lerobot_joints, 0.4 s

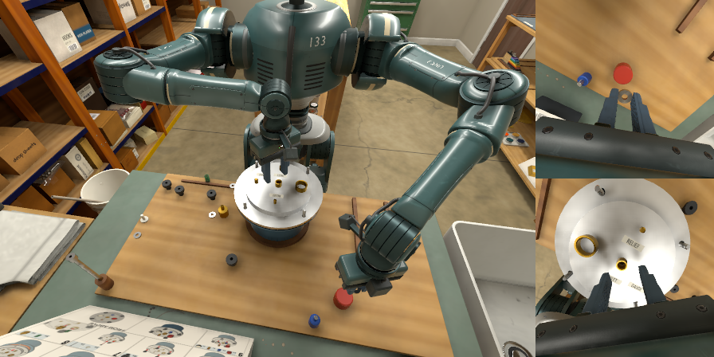R joints 98 18 -96 116 -85 83 55, 334 -5 211, 1 2 -100, 67 -74 0, 42. L joints 99 29 -120 74 -75 68 59, 559 202 130, 1 0 -100, -33 94 0, 20. Torso joints 484. Base. Camera 774 51 676, -67 -12 -74, -16 99 -1
{"right_j1.pos": 98.3, "right_j2.pos": 18.3, "right_j3.pos": -95.8, "right_j4.pos": 116.0, "right_j5.pos": -85.2, "right_j6.pos": 82.8, "right_j7.pos": 55.1, "right_grip.pos": 38, "left_j1.pos": 99.3, "left_j2.pos": 28.9, "left_j3.pos": -120.1, "left_j4.pos": 73.5, "left_j5.pos": -74.5, "left_j6.pos": 68.2, "left_j7.pos": 58.9, "left_grip.pos": 18, "t1.pos": 483.8, "forward.pos": 0.0, "left.pos": 0.0, "turn_left.pos": 0.0}

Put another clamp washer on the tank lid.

{"right_j1.pos": 100.2, "right_j2.pos": 32.2, "right_j3.pos": -95.6, "right_j4.pos": 128.1, "right_j5.pos": -83.8, "right_j6.pos": 83.9, "right_j7.pos": 60.3, "right_grip.pos": 38, "left_j1.pos": 107.2, "left_j2.pos": 35.4, "left_j3.pos": -119.7, "left_j4.pos": 98.5, "left_j5.pos": -78.4, "left_j6.pos": 69.1, "left_j7.pos": 60.1, "left_grip.pos": 10, "t1.pos": 484.3, "forward.pos": 0.0, "left.pos": 0.0, "turn_left.pos": 0.0}
